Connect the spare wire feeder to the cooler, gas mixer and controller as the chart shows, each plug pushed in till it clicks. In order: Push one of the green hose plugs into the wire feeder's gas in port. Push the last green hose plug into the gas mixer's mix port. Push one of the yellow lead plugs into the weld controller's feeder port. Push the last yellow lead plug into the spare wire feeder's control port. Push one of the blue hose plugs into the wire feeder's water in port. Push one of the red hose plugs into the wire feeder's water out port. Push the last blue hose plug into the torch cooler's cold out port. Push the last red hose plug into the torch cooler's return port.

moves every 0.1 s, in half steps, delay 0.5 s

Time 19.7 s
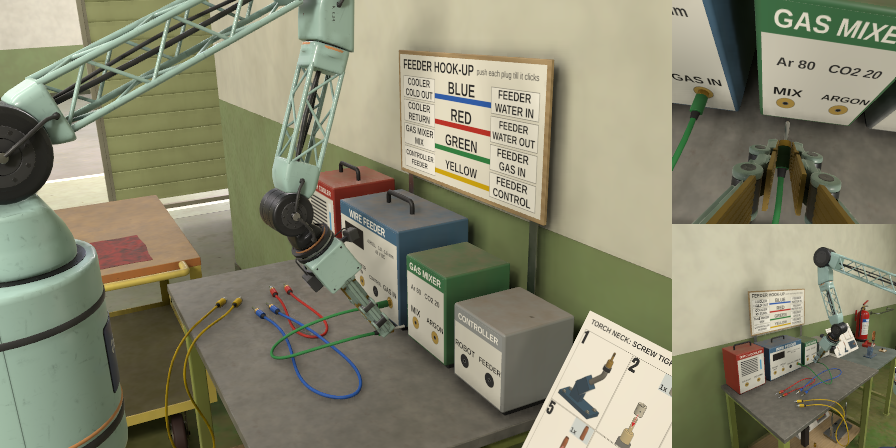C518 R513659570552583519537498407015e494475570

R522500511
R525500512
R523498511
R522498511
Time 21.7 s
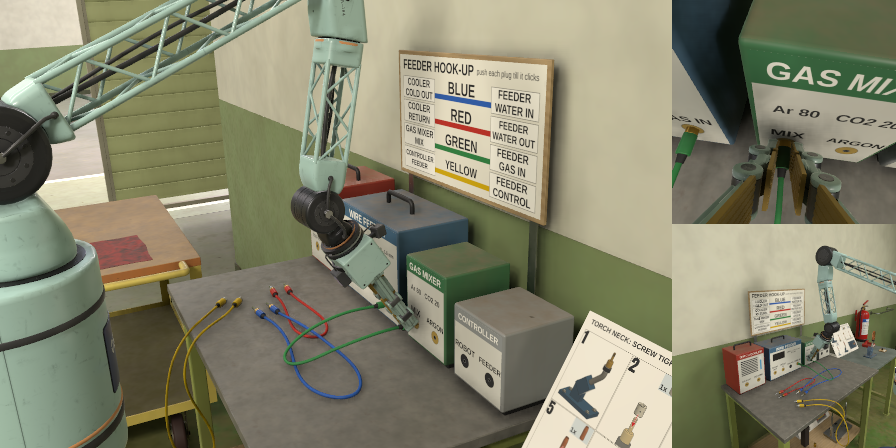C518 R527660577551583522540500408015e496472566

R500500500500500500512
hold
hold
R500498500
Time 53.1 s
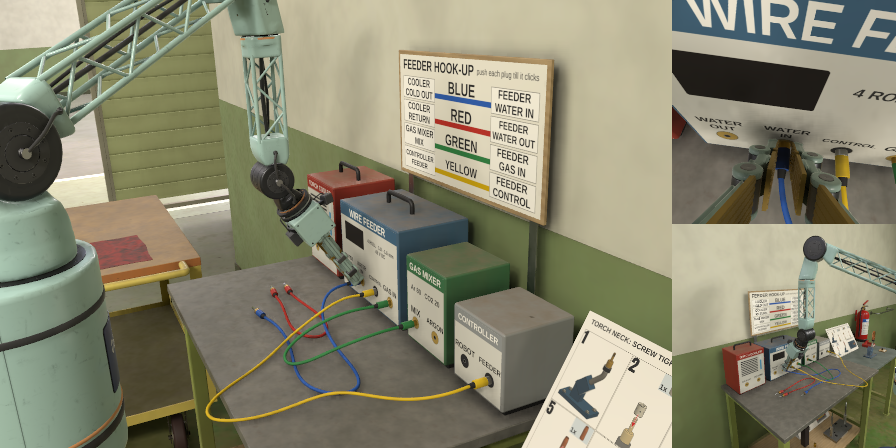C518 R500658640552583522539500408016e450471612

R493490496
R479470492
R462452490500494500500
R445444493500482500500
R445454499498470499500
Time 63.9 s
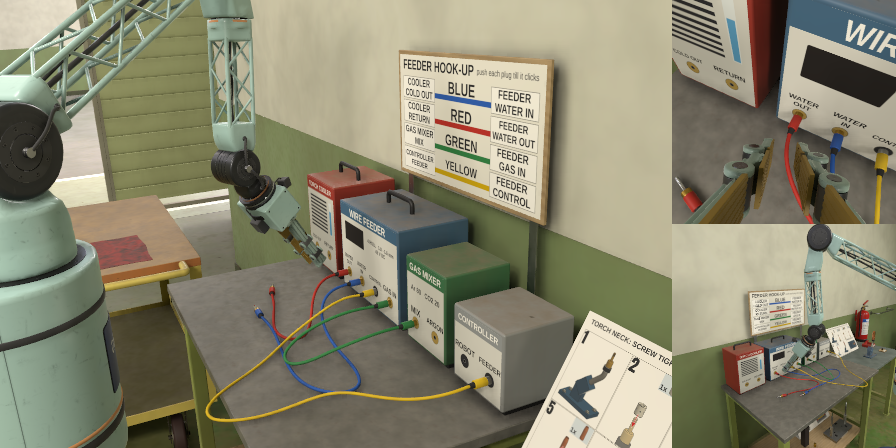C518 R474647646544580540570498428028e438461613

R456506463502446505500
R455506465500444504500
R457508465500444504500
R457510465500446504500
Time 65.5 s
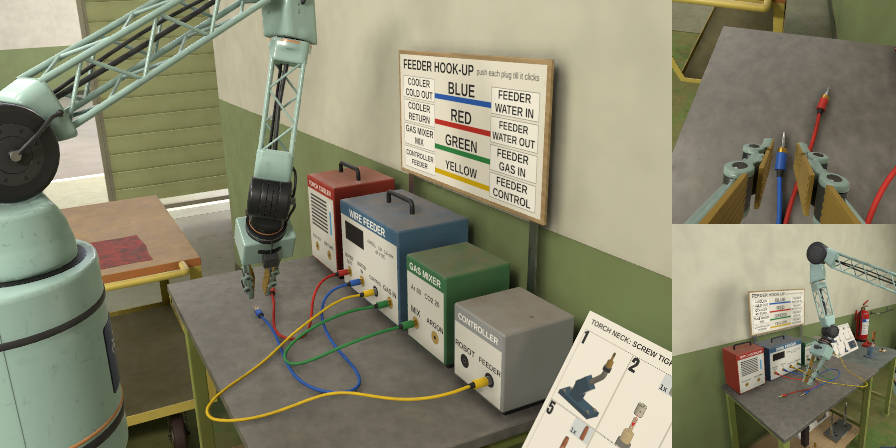C518 R442657624480582554594500535028e474472594

R496554505
R499548497
R501540498
R500524500
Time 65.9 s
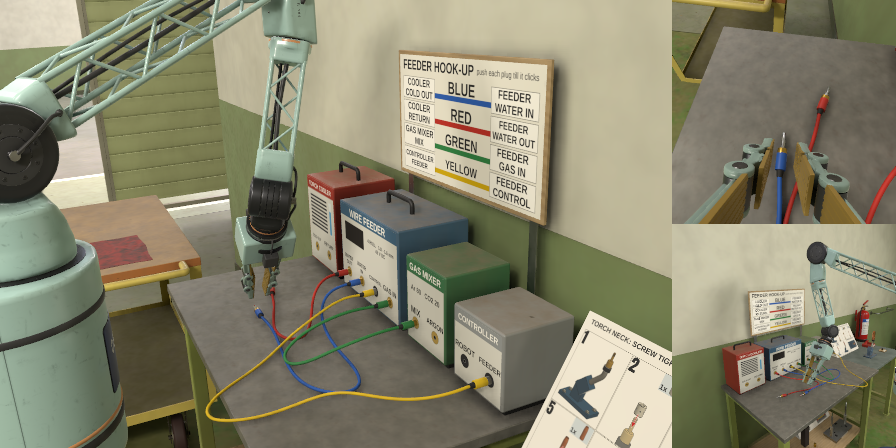C518 R442658625480581554594500535028e474473594

R500512500
R500506500
hold
hold
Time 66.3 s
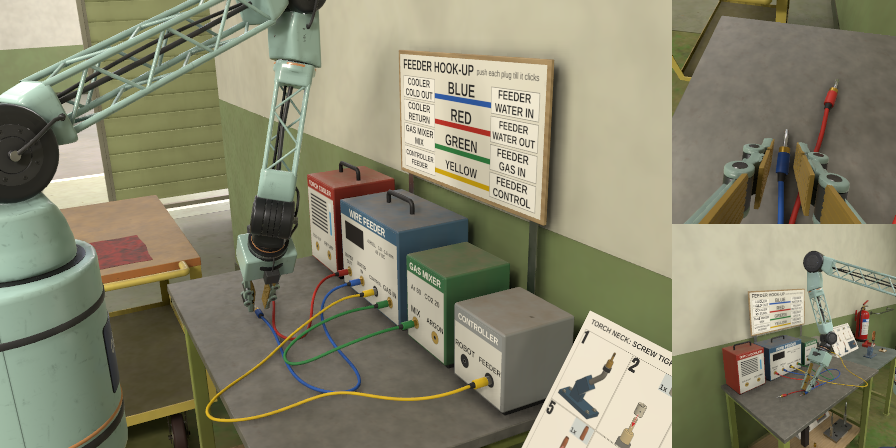C518 R441669627478581555593501536028e477485599

R500502500500500500472
hold
hold
hold
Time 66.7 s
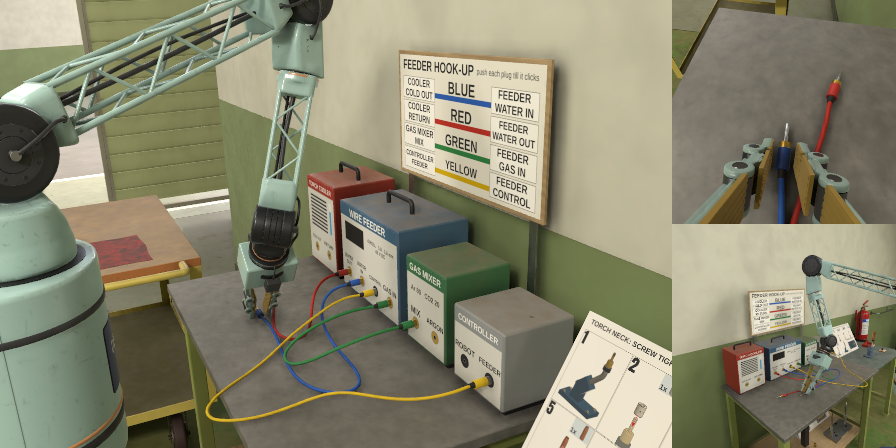C518 R441672627479580555593500536028e478489599

hold
hold
hold
hold
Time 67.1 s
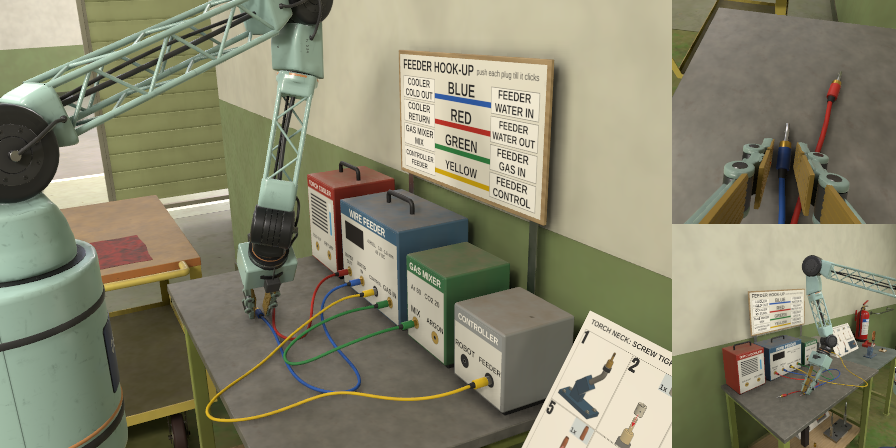C518 R441672627479580555593500535024e478489600

R495476506
R488450516
R468436538498506499500
R449440559498512499500
R439456575501520498500
R435468577501526498500
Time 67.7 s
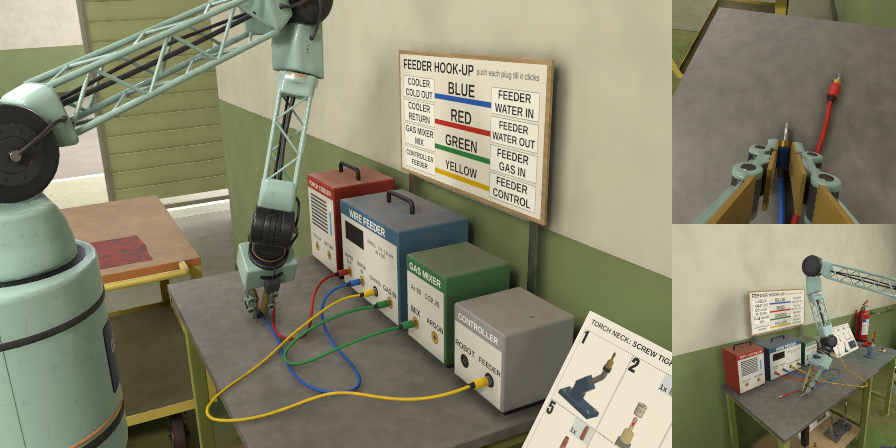C518 R441672627479580555593500536016e478490600

R437480578503532499500
R440488577501534498500
R442492576501534498500
R444494577501536498500
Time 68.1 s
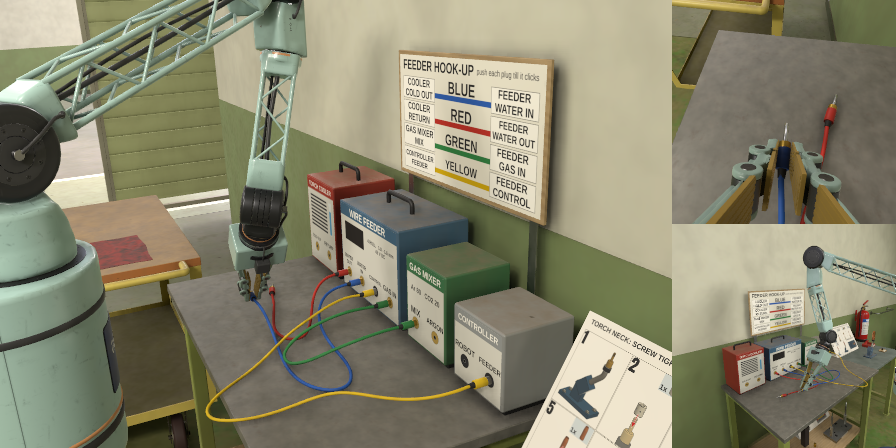C518 R435661634481581556595501532016e465477604

R444496582502536496500
R447496585500538496500
R450496593500540496500
R451496601499542497500
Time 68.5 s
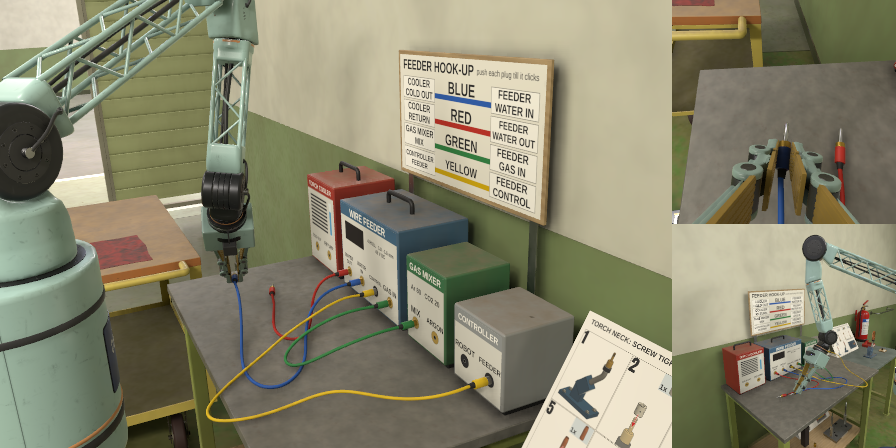C518 R422656650492581558599501512016e438472620

R457494606500542496500
R468494607500542496500
R491492600499540497500
R518492591501538498500
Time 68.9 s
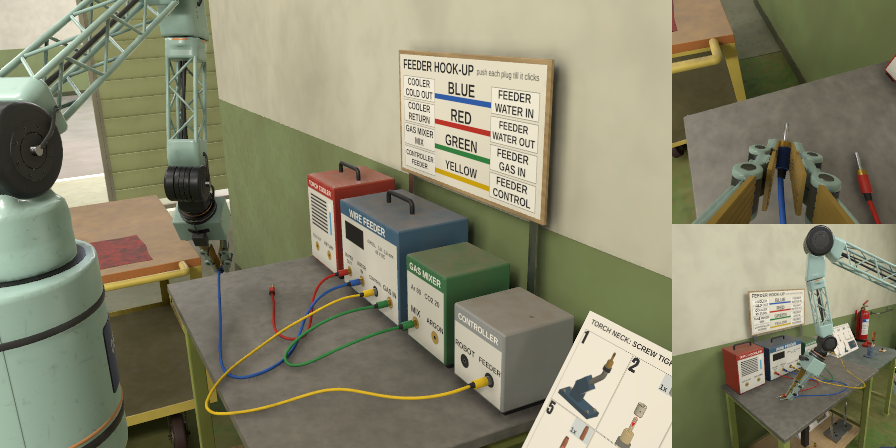C518 R411656667507581558599501487016e409470630

R538490581501536498500
R568492562503538499500
R596496540503542499500
R621500517503544499500
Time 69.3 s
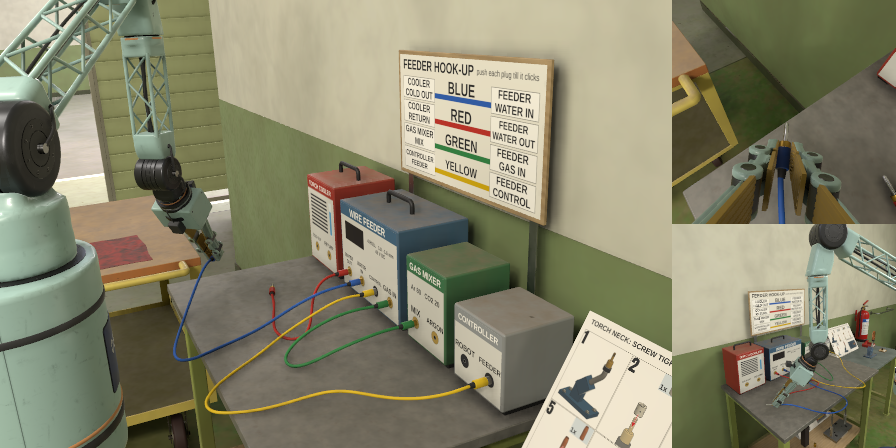C518 R403655688523581554591501459016e383468634

R630500504501546498500
R631504493500544496500
R631512488500542496500
R619522489502532496500
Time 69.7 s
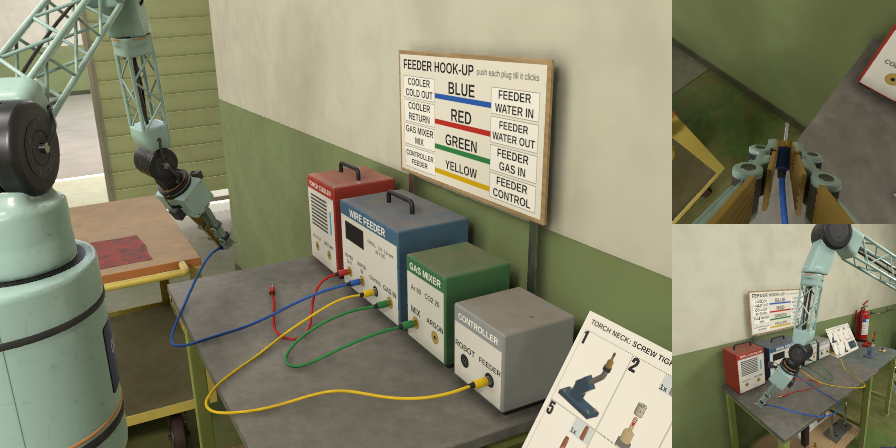C518 R410653705537582544577500436016e377470636

R601524494501518498500
R574524499501508498500
R551524501
R526516502
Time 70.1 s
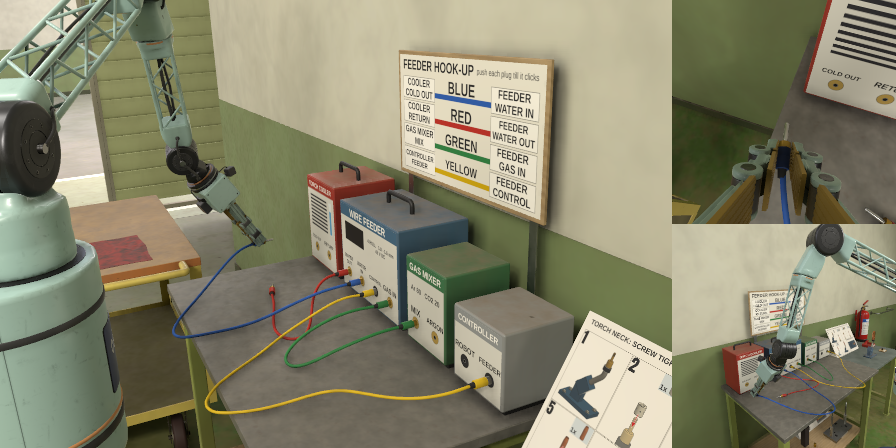C518 R435653707548582531554501416016e389474636

R511506501
hold
hold
R513500506499502497500
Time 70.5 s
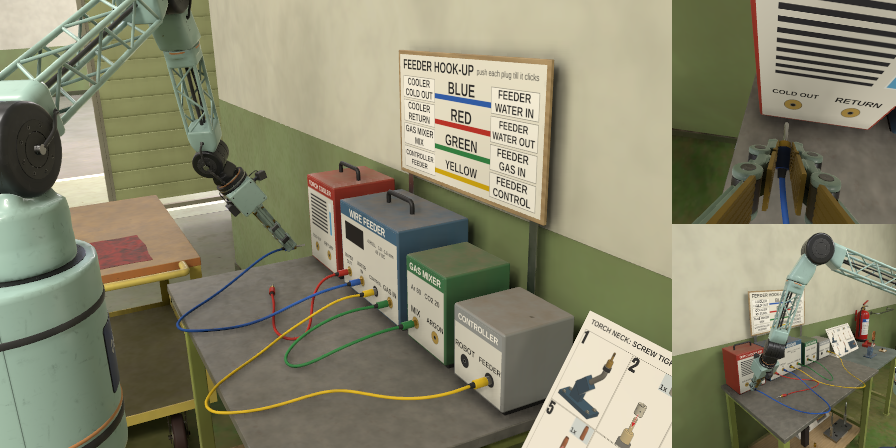C518 R455658705552582523539500408016e401481637

R523498511
R527498513
R523498511502500501500
R522498511
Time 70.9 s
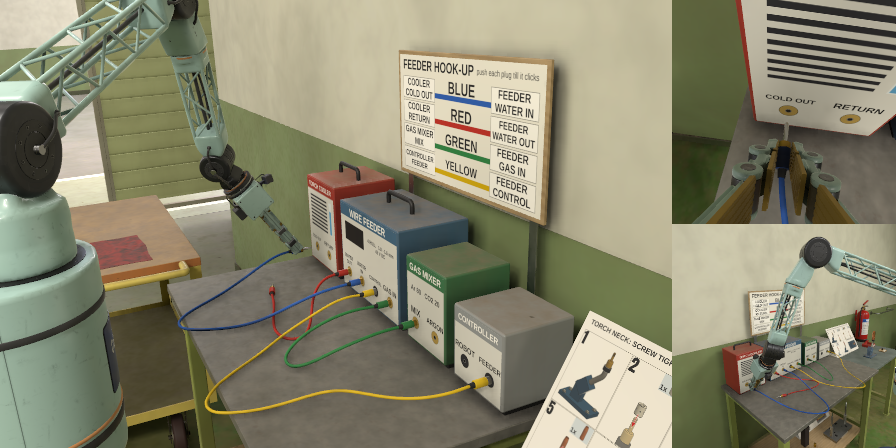C518 R459660705553581523539500408016e403484638

R525500512
R526500511
R528500511
R528500511
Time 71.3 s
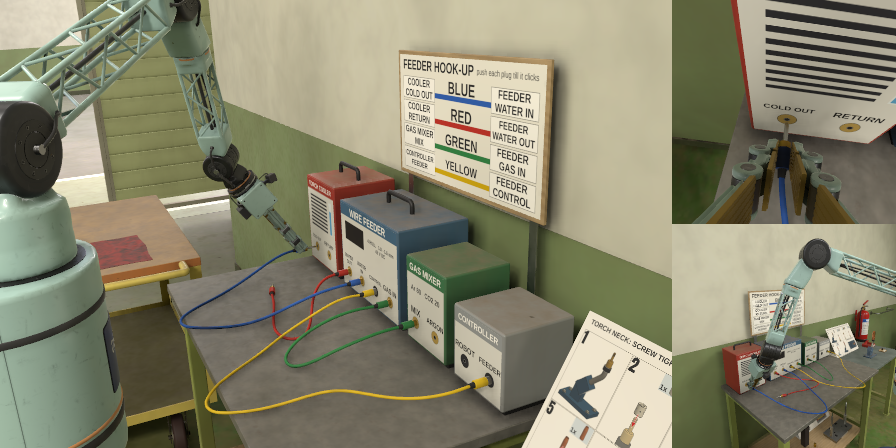C518 R463660707554581522538499408016e405485638

R527498513
hold
R513500506
R505500503
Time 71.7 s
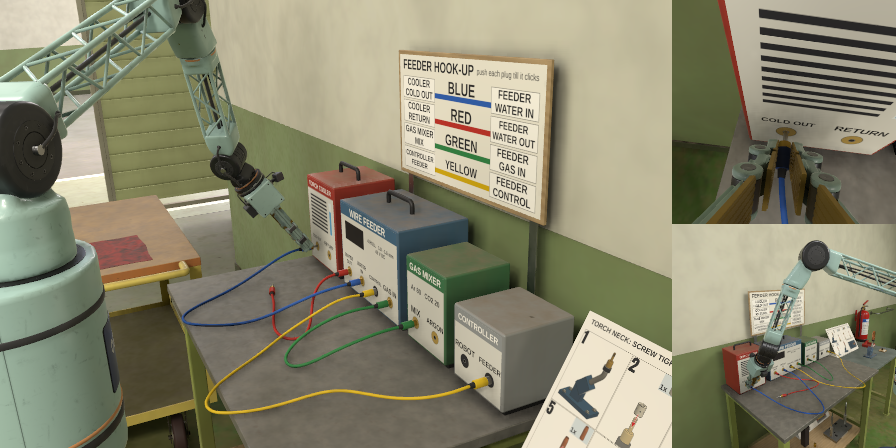C518 R467660709554581522538500408016e408486638

R502500501
R500500500
hold
hold
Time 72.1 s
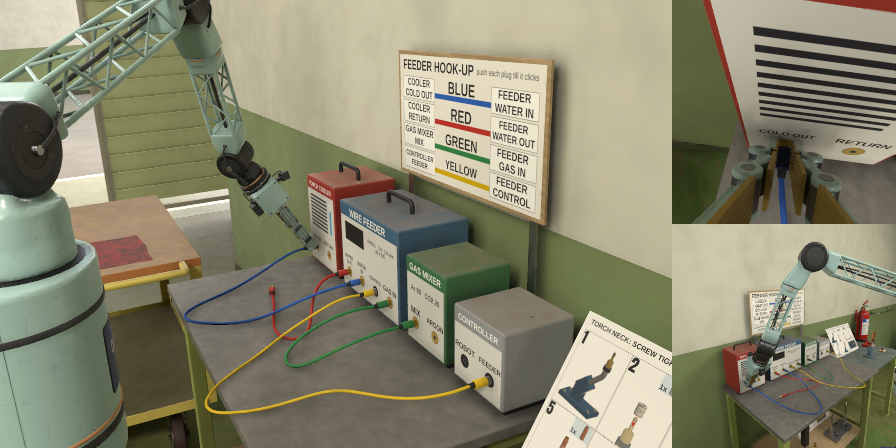C518 R470660711553582522539500408016e410487637

R503498499499502497515
R503498499501500498512
R500500500500500500500
hold
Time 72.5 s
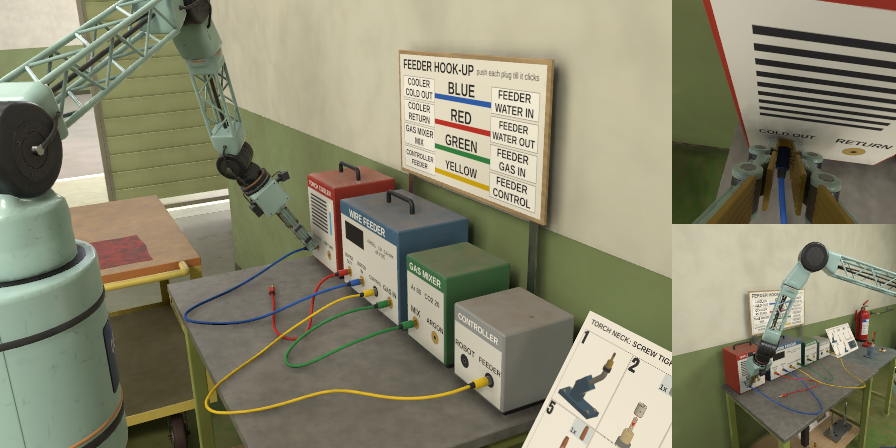C518 R470660710553581523539501408016e410487637

R492490498
R480472490
R463454475501496498500
R453444459500486500500
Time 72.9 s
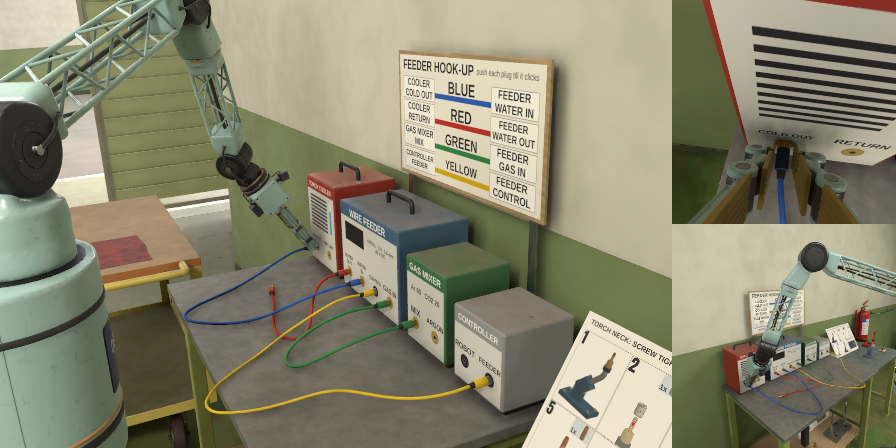C518 R470659710554581523538500408029e410487637

R456452449498478499500
R471472450498472499500
R480492455497470501500
R486500455497470501500
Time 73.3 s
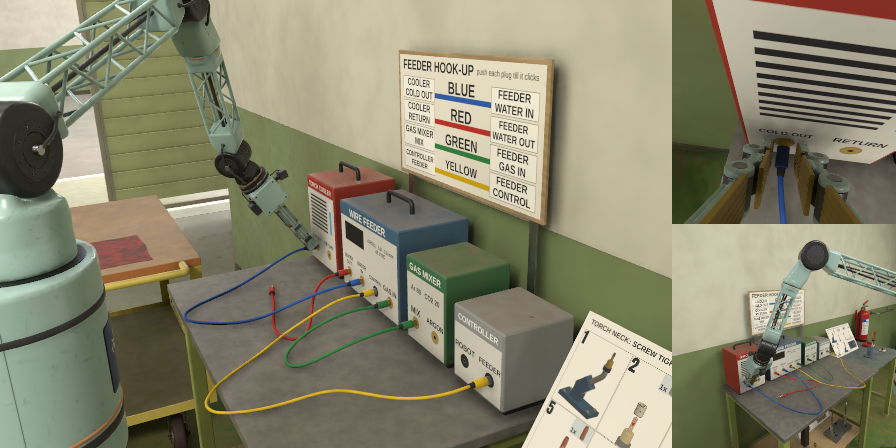C518 R469657709554581523539500408028e409484637

R487500454499470502500
R486502455499470502500
R490504453499468502500
R487504449499464502500
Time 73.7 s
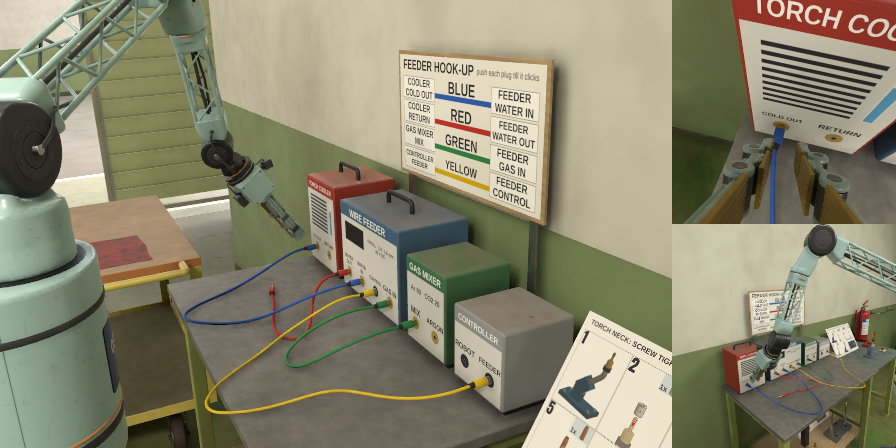C518 R460647701551580531552500414028e406470631

R486506446499462502500
R484506441499458502500
R483504438499454502500
R483506434500450504500
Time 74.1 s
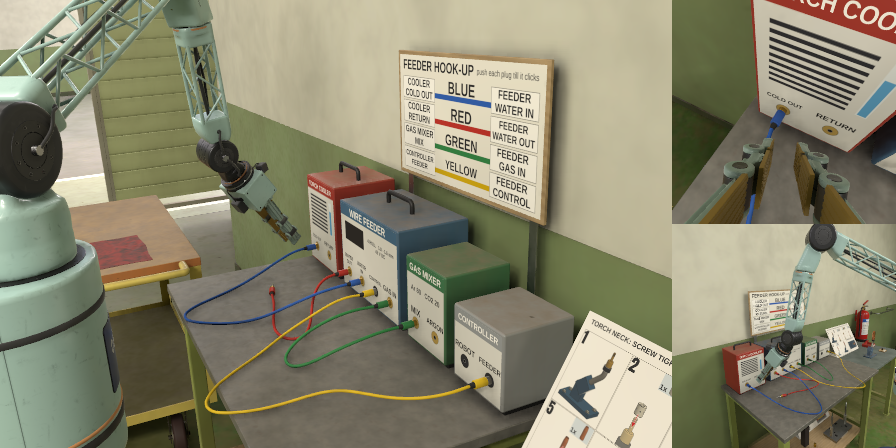C518 R457647692544580541569500428028e411465627

R483506434500450504500
R483508434500450504500
R483510436500450504500
R483520440502454505500
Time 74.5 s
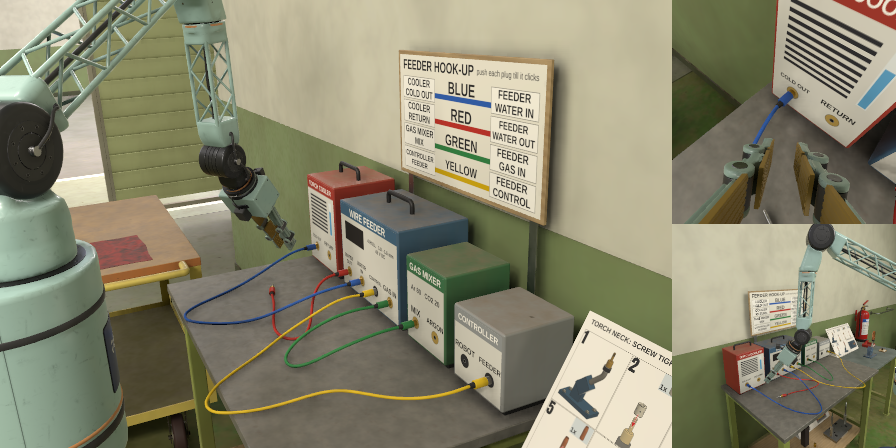C518 R454648681532580551586498448028e421463623

R484530450502462505500
R488538470500476504500
R494538490500488504500
R497524501
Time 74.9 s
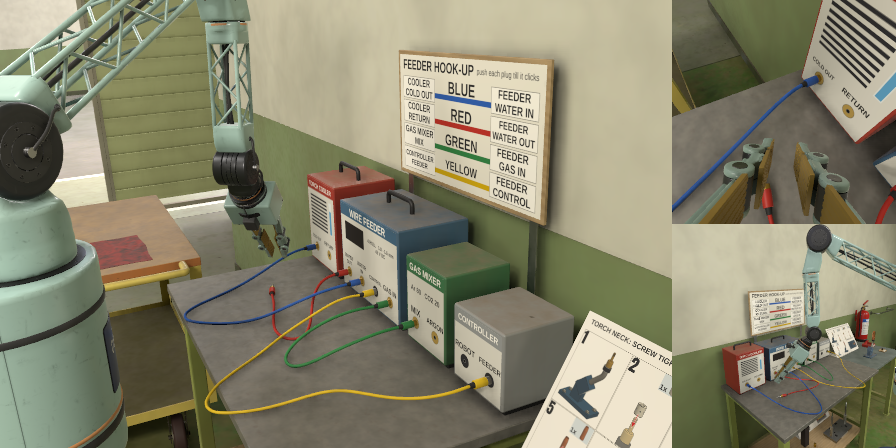C518 R450649667514580558598498480028e436463616

R502510501499498502500
R503500499
hold
R501504503
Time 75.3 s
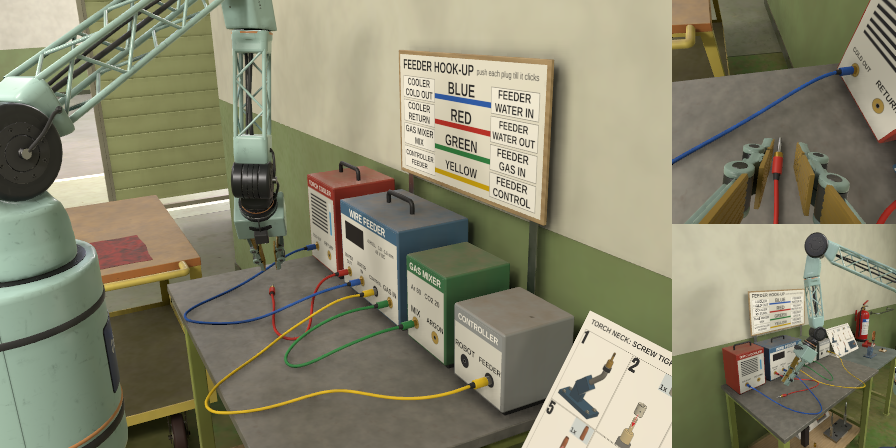C518 R446654657498580560600499505028e450468611

R499516511
R497532521
R497548519
R498554508
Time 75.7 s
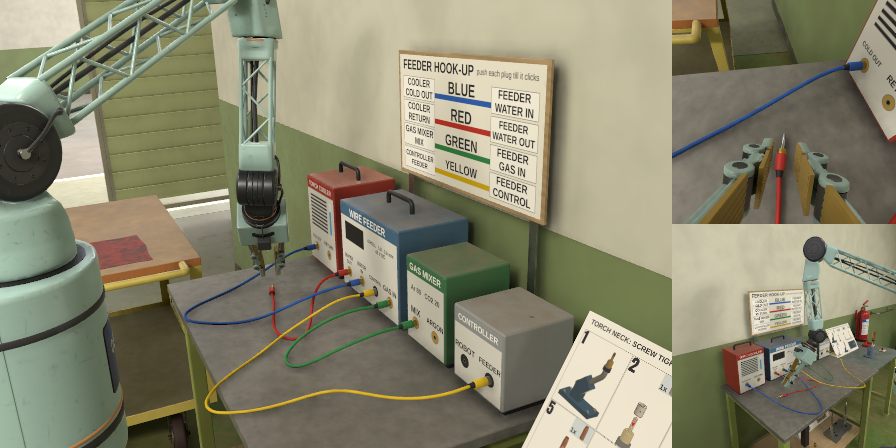C518 R446657657496580560600500507028e452471611

R500548500
R500540500
R500526500
R498516499
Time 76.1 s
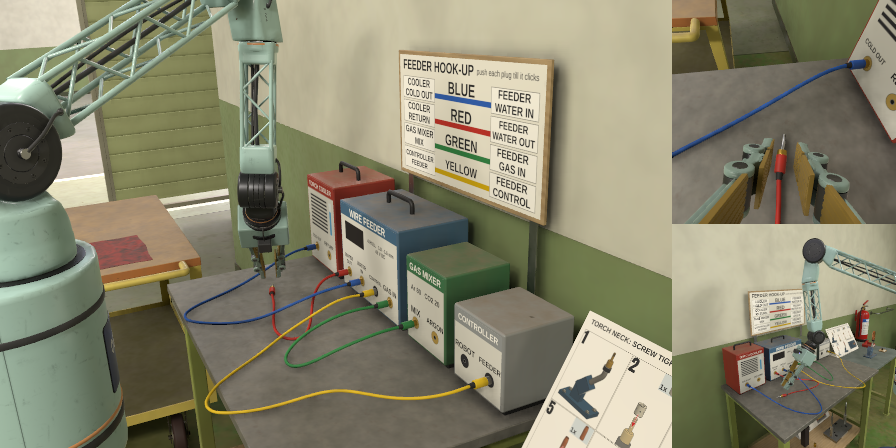C518 R446660659496580560600500507028e452474613

hold
R500500500
hold
R501500498500500500472
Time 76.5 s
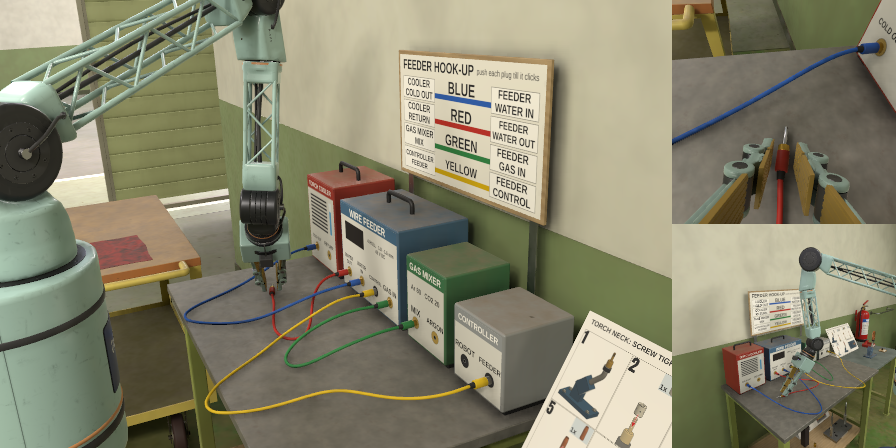C518 R446670661496580560600500507028e454485617

hold
R500500500
hold
hold
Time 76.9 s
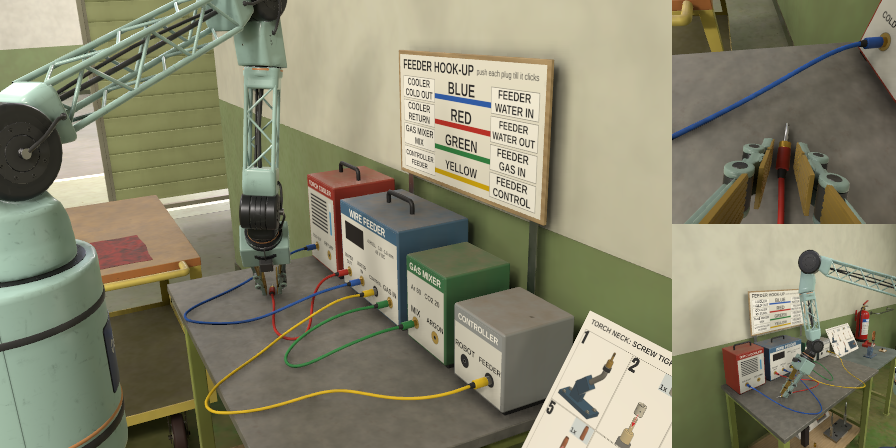C518 R446672661496580560600500507028e454487617

hold
hold
hold
R500476500
R502452501500502500500
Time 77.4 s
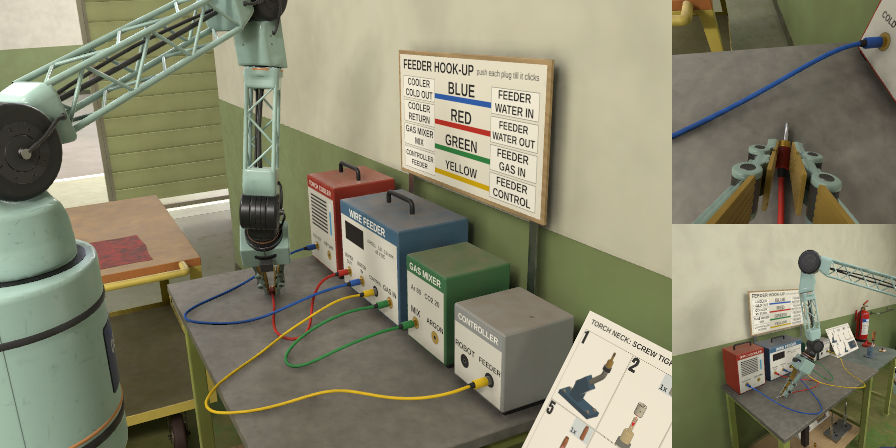C518 R446672660496580560600500507016e454487617

R503434504500514500500
R503432508500528500500
R503438513498538499500
R508446515498544499500
R512458521499548497500
R518464527499548497500
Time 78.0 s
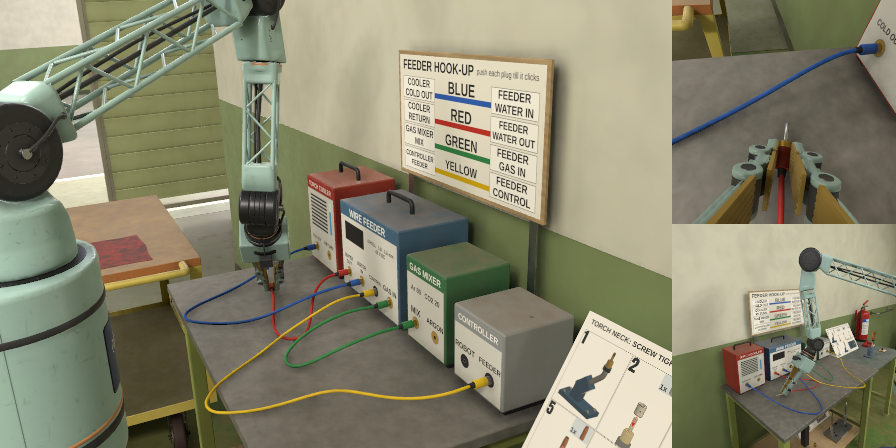C518 R446668660496580560600500506016e453482616

R523470531497550496500
R527478536497550496500
R527490540497550496500
R528498543497550496500
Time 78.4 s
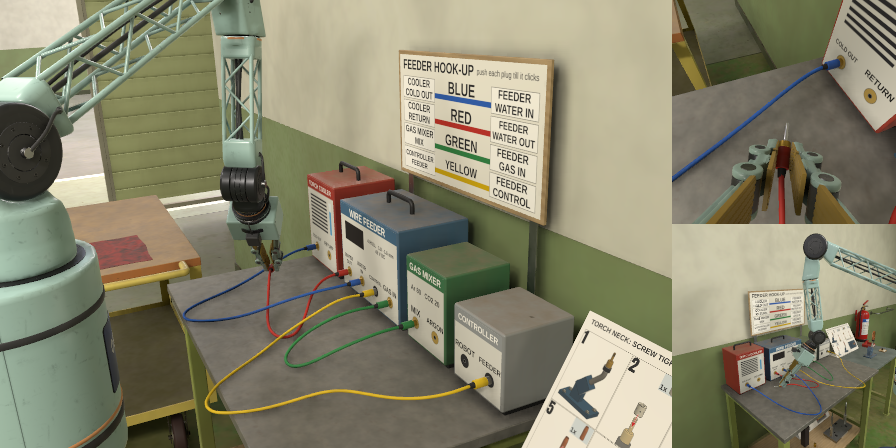C518 R447655662509580559599501483016e441469616

R529506541497550496500
R527514540497548496500
R525520535500546496500
R524526532500546496500
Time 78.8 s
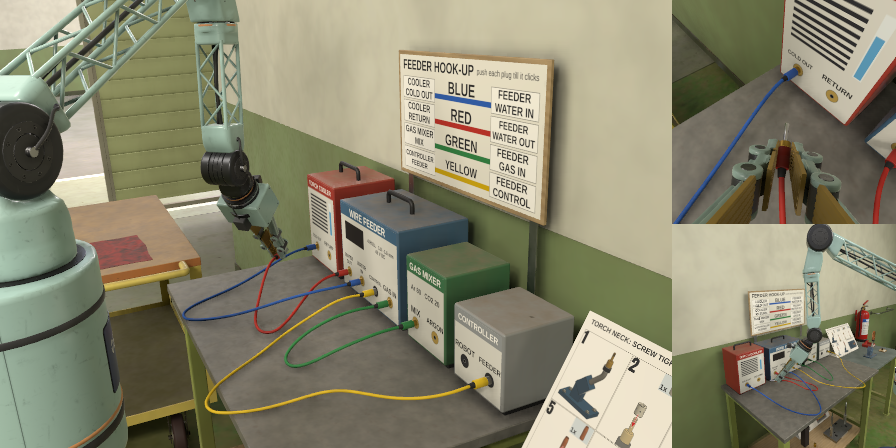C518 R452648669527580553588502452016e427462620

R529532528499540497500
R531538527498534499500
R530536521501522498500
R525528517
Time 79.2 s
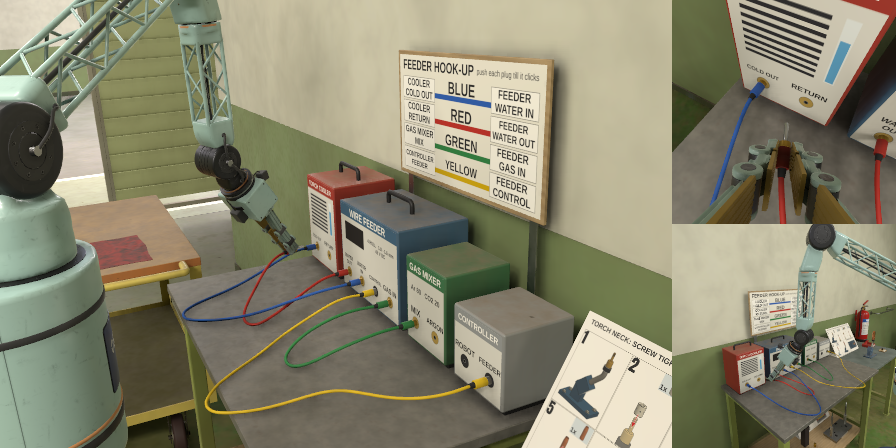C518 R458649677543581540567501426016e416464625

R516516508
hold
hold
hold
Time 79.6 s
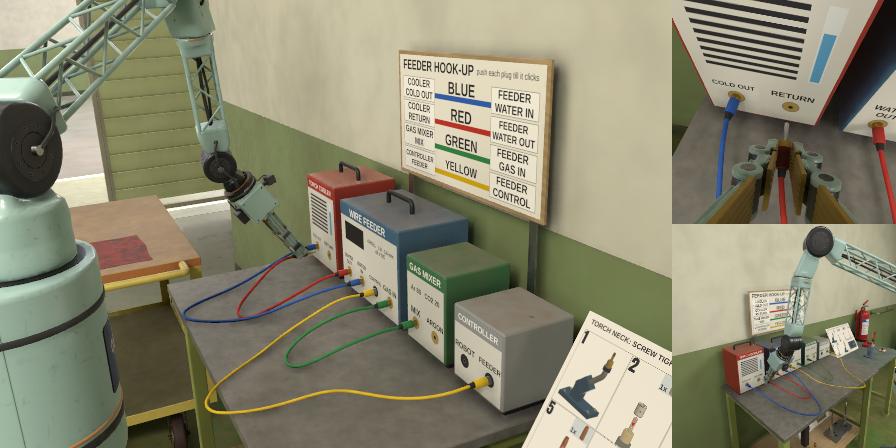C518 R464656683553581525543500410016e411473631

R511502505500502500500
R520502510
R526500511
R524500510
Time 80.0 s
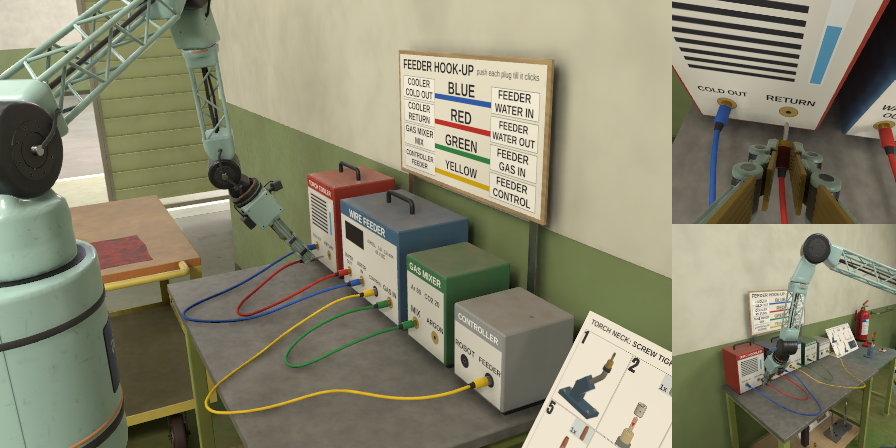C518 R468660685555580523539500408016e412478633

R524498510
R526500511
R526500511
R525500512
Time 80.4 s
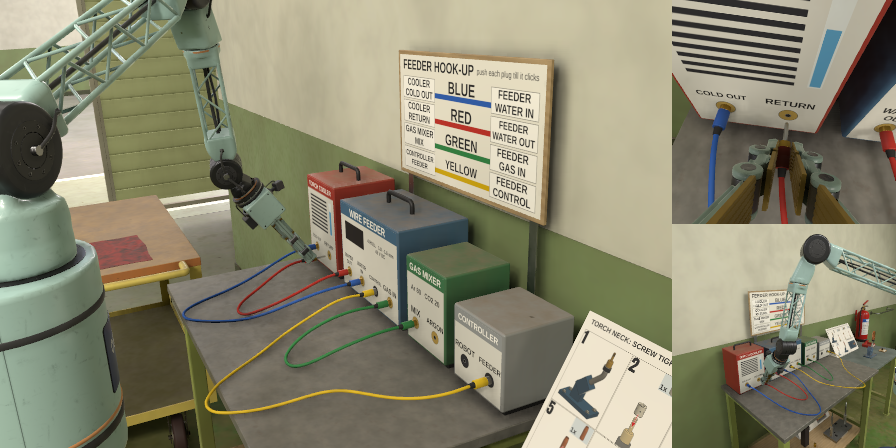C518 R470660686555580523538500408016e413479633

R525500512
R527500513
R523500511
R514500507
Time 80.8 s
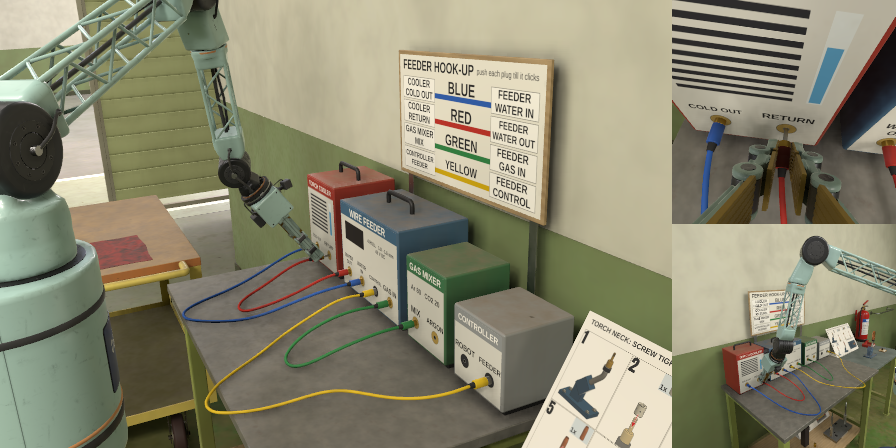C518 R474660688555581523539500408016e417480632

R507500504
R500500500
hold
hold
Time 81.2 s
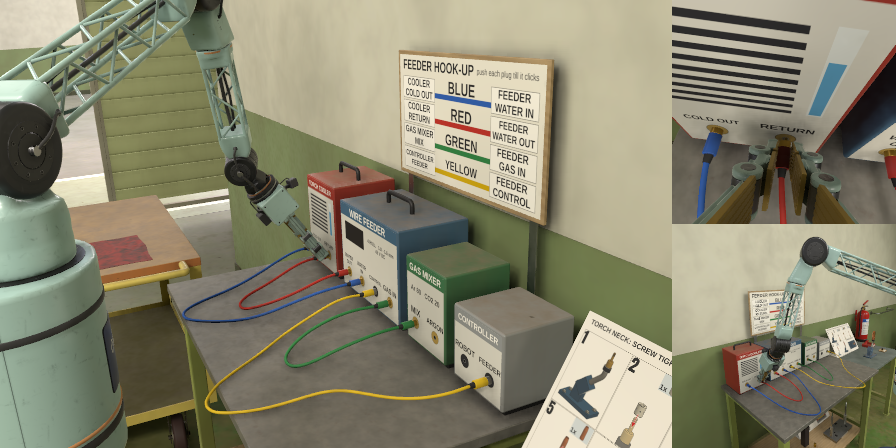C518 R478660689554581522538500408016e419480632

R500500500500500500500
hold
hold
hold
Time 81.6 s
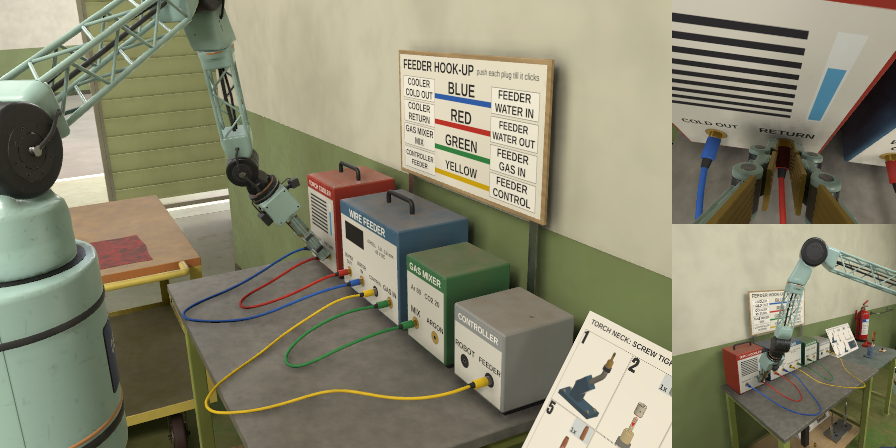C518 R479660690554581523539501408016e419480632

R500500500500500500514
R500500500502500501512
hold
R500500500500500500500
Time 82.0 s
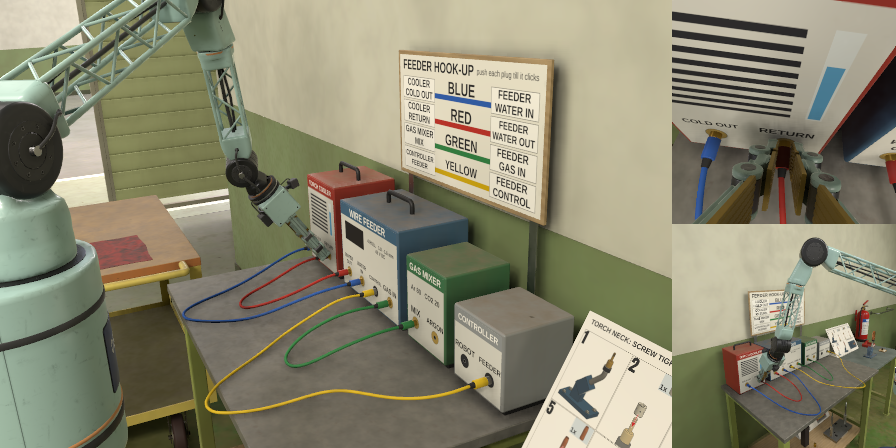C518 R479660690555580524539501408016e419481632

hold
R491488496
R478470491498500499540
R459450484498500499540
